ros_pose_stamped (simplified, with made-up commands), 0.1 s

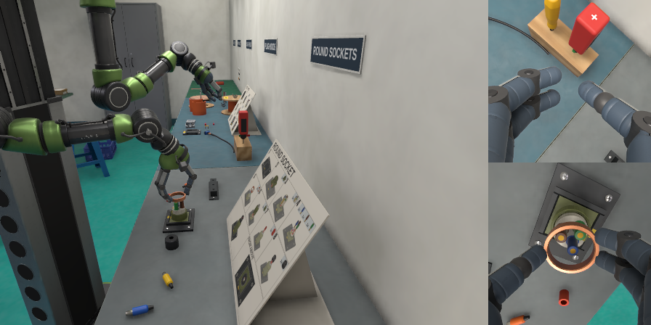R 379 29 98, 0 0 -100, -65 -76 0, 42, tips 0 -29 145, 12 30 147, -12 30 147. L 336 552 301, 36 43 -83, 84 -54 7, 15, tips 0 17 146, 12 -16 147, -12 -15 147. Base. Camera 777 -728 531, -23 90 -37, 97 24 0
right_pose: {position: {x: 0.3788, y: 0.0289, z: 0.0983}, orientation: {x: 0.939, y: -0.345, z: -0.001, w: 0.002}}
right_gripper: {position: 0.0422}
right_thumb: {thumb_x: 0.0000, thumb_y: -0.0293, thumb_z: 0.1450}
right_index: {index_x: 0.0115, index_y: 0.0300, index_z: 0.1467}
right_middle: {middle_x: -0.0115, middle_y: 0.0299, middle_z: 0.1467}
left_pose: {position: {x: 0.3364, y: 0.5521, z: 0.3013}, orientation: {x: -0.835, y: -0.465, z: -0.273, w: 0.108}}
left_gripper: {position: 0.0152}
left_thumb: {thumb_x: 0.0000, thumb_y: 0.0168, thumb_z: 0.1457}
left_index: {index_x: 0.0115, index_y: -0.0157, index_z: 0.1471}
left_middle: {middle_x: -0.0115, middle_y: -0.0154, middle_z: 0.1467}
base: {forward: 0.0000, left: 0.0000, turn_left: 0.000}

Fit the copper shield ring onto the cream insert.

right_pose: {position: {x: 0.3779, y: 0.0286, z: 0.0937}, orientation: {x: 0.939, y: -0.345, z: 0.000, w: 0.002}}
right_gripper: {position: 0.0275}
right_thumb: {thumb_x: 0.0000, thumb_y: -0.0202, thumb_z: 0.1429}
right_index: {index_x: 0.0115, index_y: 0.0228, index_z: 0.1455}
right_middle: {middle_x: -0.0115, middle_y: 0.0227, middle_z: 0.1455}
left_pose: {position: {x: 0.3364, y: 0.5519, z: 0.3014}, orientation: {x: -0.835, y: -0.465, z: -0.273, w: 0.109}}
left_gripper: {position: 0.0154}
left_thumb: {thumb_x: 0.0000, thumb_y: 0.0175, thumb_z: 0.1461}
left_index: {index_x: 0.0115, index_y: -0.0149, index_z: 0.1470}
left_middle: {middle_x: -0.0115, middle_y: -0.0150, middle_z: 0.1462}
base: {forward: -0.0001, left: -0.0001, turn_left: 0.000}
